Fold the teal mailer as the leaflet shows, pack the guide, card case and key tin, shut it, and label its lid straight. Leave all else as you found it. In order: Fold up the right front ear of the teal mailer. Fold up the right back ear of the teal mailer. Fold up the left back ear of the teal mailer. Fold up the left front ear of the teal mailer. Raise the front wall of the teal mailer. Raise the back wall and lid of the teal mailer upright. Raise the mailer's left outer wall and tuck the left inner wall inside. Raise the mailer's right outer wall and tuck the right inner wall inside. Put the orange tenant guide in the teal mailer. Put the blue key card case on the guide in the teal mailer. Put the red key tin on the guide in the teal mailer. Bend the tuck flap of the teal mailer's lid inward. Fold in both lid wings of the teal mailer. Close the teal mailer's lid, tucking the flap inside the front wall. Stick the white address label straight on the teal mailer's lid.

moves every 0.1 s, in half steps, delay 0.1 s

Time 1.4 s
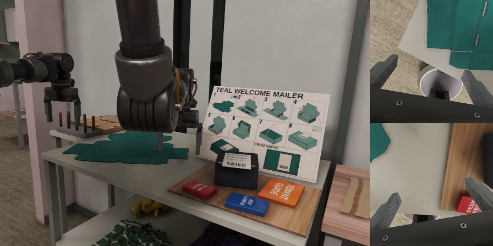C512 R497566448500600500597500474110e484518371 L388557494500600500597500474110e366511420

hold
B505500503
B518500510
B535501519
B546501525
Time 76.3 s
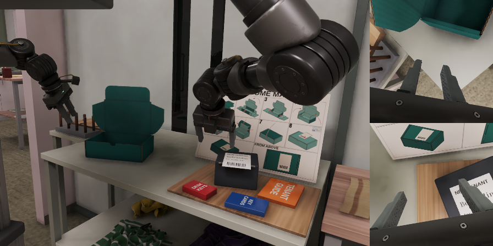C512 R529559448518585550591505460090e549496353 L393554501525589539488543410034e318496446

R607500404491512504500 L500500500
R607498404493510505500
R603498407493510505500
R595498416493510503500
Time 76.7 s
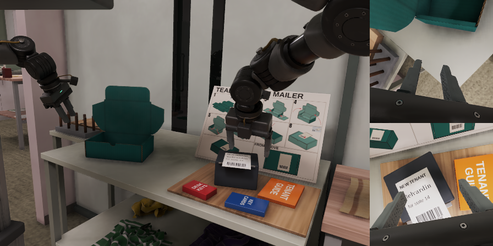C512 R550559429518588544588506452090e561476341 L392554500525590537482542411034e318496447

R582498428493510503500
R558498448
R531498473
R510500490498502500500
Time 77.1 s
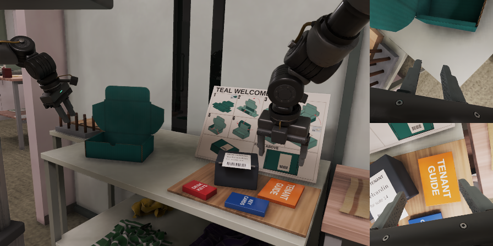C512 R565558415518590540585506447090e567459336 L392554500525590537483542411034e318496447

hold
hold
hold
hold
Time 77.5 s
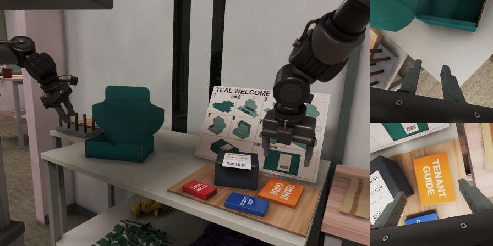C512 R567558414519590539584506447090e568458335 L392554500525590537483542411034e318496447

hold
R500500498 L500498498
hold
L500498500
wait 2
R509510516494500501518
R520520532485502503500
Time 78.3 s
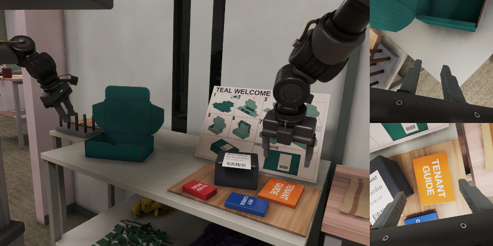C512 R567558413519590539584506447090e567458335 L392554500525590537483542411034e318495447

R531530551479502504500
R533540553477502504500
R523554543483502503500
R511564527491502502500
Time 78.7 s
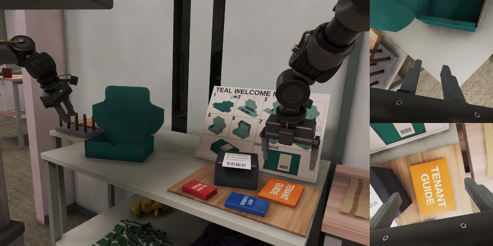C512 R572564421517594528584501445108e567468346 L392554500525590537483542411034e318495447

R502572511
R501568504
R498560502
R500546502
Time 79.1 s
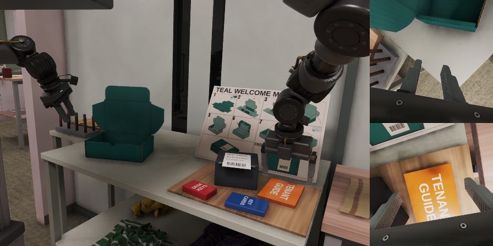C512 R573577425516596524583500445108e562480352 L392554500525590537483542411034e318495447

R500528500
hold
hold
hold
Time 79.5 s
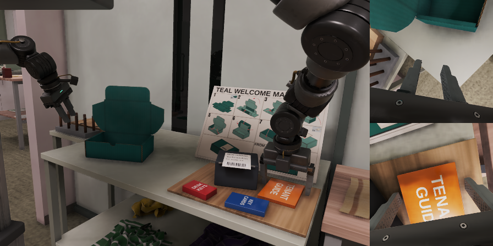C512 R573583425516596524583500445108e559484353 L392554500525590537483542411034e318495447

hold
hold
R500500502
R500498502
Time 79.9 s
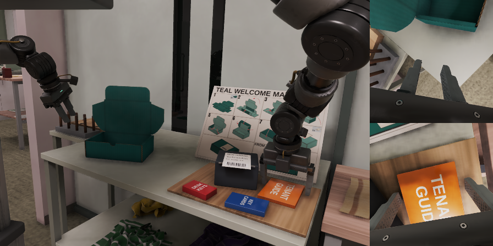C512 R573583425516596524583500445108e559484353 L392554500525590537483542411034e318495447

R500498502
hold
hold
hold
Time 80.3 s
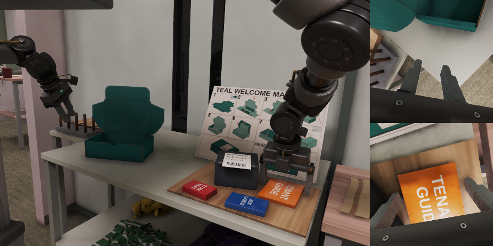C512 R573583425516596524583500445108e559484353 L392554500525590537483542411034e318495447

R500500500500500500496
hold
hold
R500500500500500500496
hold
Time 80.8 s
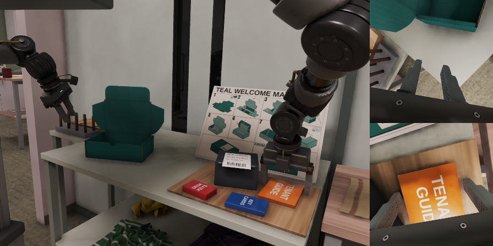C512 R573583425516596524583500445100e559484353 L392554500525590537483542411034e318495447

R500500500500500500496
hold
R500500500500500500496
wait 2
R498478500
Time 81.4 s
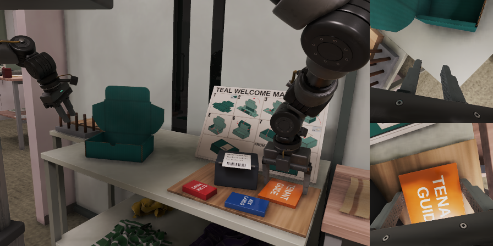C512 R573583425516596524583500445095e559485353 L392554500525590537483542411034e318495447

R498438502504500499496
R500392502511500498500
R500362500521500496500e553384453
R473370511523490496500e548388462
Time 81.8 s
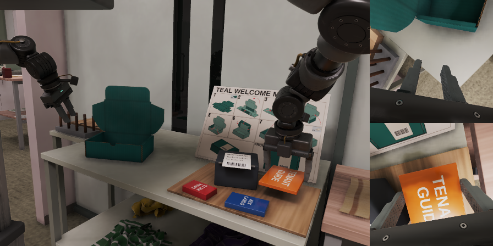C512 R573570426518594529583501444094e563478350 L393554500525590537483542411034e318495447

R428408536519470495500e525440488
R389454561509454494500e499510516
R370486574501442492500
R362502576498438491500
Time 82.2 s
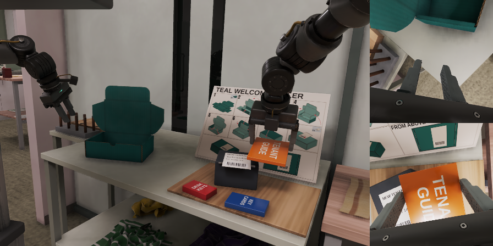C512 R559554433514590542593503463094e568465347 L392553500525589537483542411034e318496447

R361508572497436493500
R359508570497436493500
R361508570498436491500
R361508570498436491500
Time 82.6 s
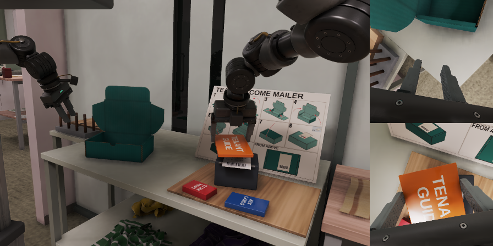C512 R532555447500590543600497505094e562481359 L392554500525590537483542411034e318495447

R361508570498438491500
R363508570497438493500
R361508570497436493500
R361508568498436491500
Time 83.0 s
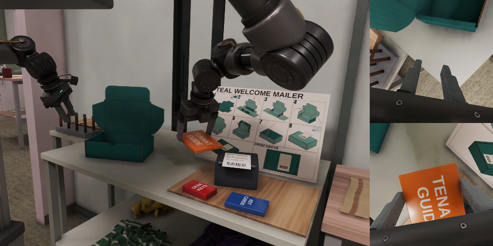C512 R506557461488591539588492546094e551494379 L392554500525590537483542411034e318495447

R361508568498436491500
R361508568498438491500
R363506568498438491500e411496630
R362508566498438491500e411478632
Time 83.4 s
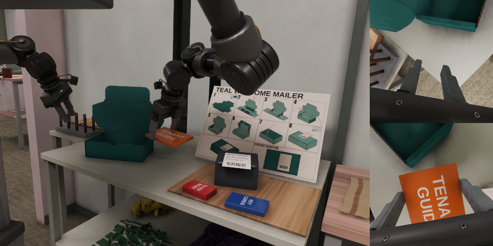C512 R479559474478593530561489579094e536500403 L392554500525590537483542411034e318495447

R366506567498436491500
R368510567498444491500
R372514566495460495500
R385518560494478497500
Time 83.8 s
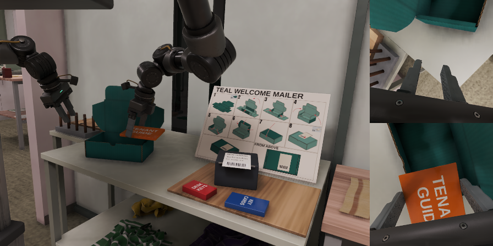C512 R453561487474595519524488596094e516495427 L392554500525590537483542411034e318495447

R409516550496492499500
R443526532496498501500
R475548516496502501500
R495568503494502501500
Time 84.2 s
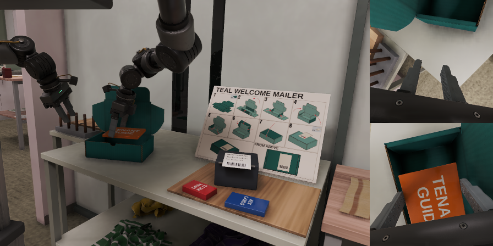C512 R437566496473595513517492598094e496490440 L392554500525590537483542411034e318495447

R502582498494502501500
R502578498494502501500
R502568500496502501500
R500544500
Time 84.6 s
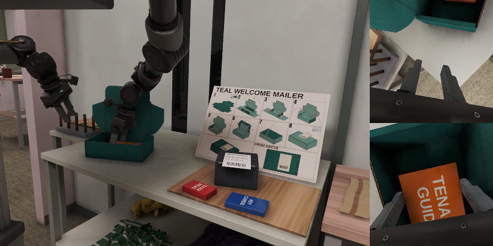C512 R437580496472596509518496598094e486490441 L392554500525590537483542411034e318495447

R502522498498500500500
hold
hold
hold
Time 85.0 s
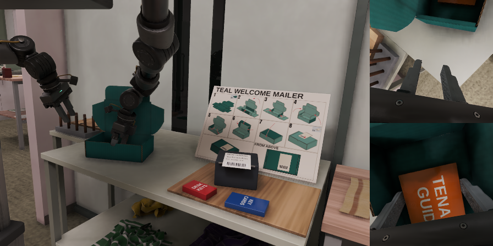C512 R437584496471596508518498598094e480488442 L392554500525590537483542411034e318495447

R500504500500500498510
R500504500500500498508
hold
hold
R500494500502500500500
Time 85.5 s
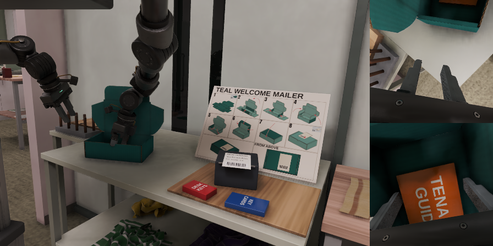C512 R437585496472596507518498598103e479488442 L392554500525590537483542411034e318495447

R502462500504500501500
R504424499506500499500
R518392491506500499500
R534384480506502499500
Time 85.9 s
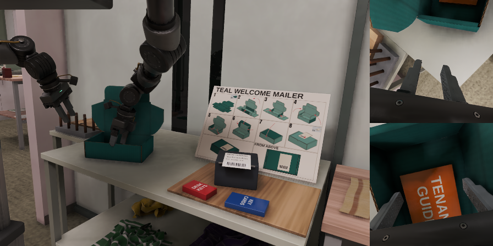C512 R437578497472596510518496598102e487490440 L392554500525590537483542411034e318495447

R568398462506504501500
R596426442506506501500e626508454
R614460421504506501500e648494446
R615482407504506503500e652480437
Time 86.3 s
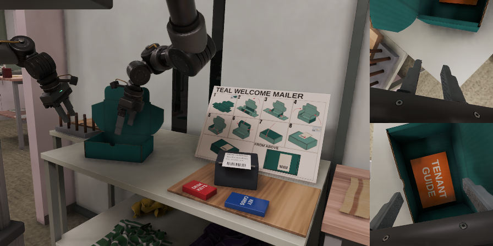C512 R448559490473595515521491597102e508492434 L392554500525590537483542411034e318495447

R609498396502506502500e639486418
R605502391502508502500
R603502391502508502500
R605502393504508503500
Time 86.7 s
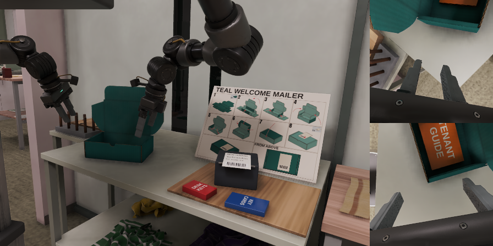C512 R471557469473594519526488596102e540490414 L393554500525590537483542411034e318495447

R605502395504506503500
R605502395504506503500
R604502397504506503500
R604502397504508501500
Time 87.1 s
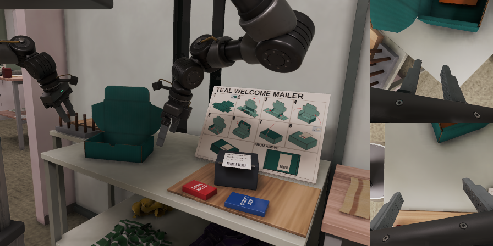C512 R489557451472593522530486594102e554486395 L392554500525590537483542411034e318495447

R603502395504508501500
R603502395504506503500
R605502395504506503500
R606502398506506503500
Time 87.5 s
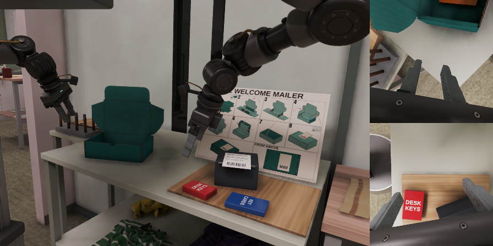C512 R509558431473593526535484592102e568471369 L392554500525590537483542411034e318495447

R604502397506508501500
R604502397506508501500
R600500398504508501500
R599500404504506501500
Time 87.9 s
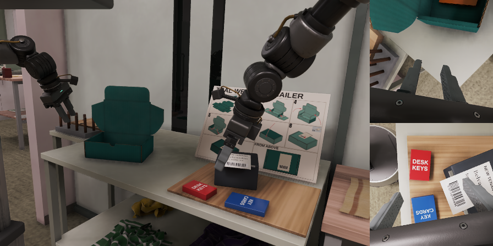C512 R529558410473591530539482590102e575449355 L392554500525590537483542411034e318495447

R587500416504506503500
R572502430504506503500
R544500457
R520500481
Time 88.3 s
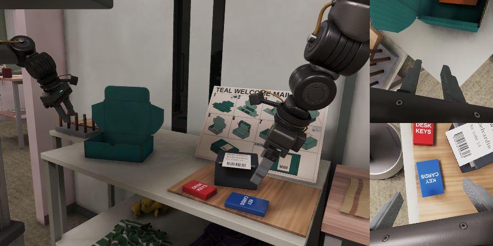C512 R547558392473590534543480588102e577434354 L392554500525590537483542411034e318495447

hold
hold
hold
hold
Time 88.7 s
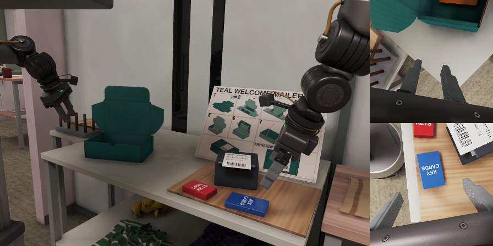C512 R549558391473590534544480588102e577434354 L392554500525590537483542411034e318495447

R498502500
hold
hold
hold
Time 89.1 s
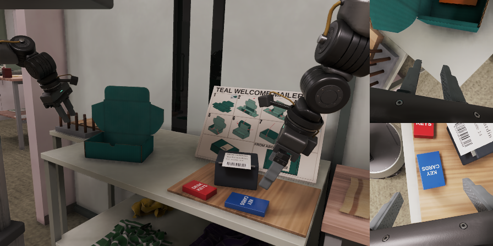C512 R548558391473590534544480588102e577434353 L392554500525590537483542411034e318495447

R485530517489502502478
R470562533479502504500
R459588545471502505500
R459594543471502505500
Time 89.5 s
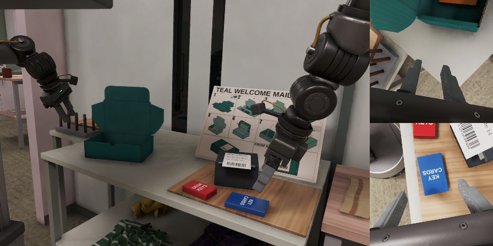C512 R545566395471592527545488589081e576441353 L392554500525590537483542411034e318495447

R472590531479502502500
R483578515
R493548503
R498518500500500500500
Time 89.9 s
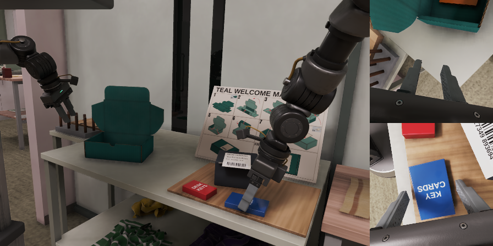C512 R540583401470594516546500589080e570465356 L392554500525590537483542411034e318495447

R502502498
hold
hold
hold
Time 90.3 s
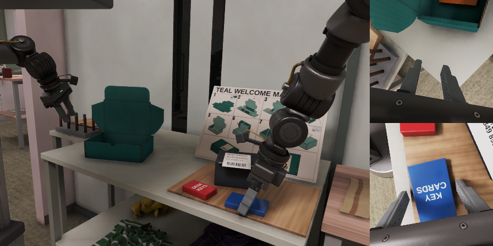C512 R540583400470594516546500589080e570466356 L392554500525590537483542411034e318495447

hold
R500498498
hold
hold
hold
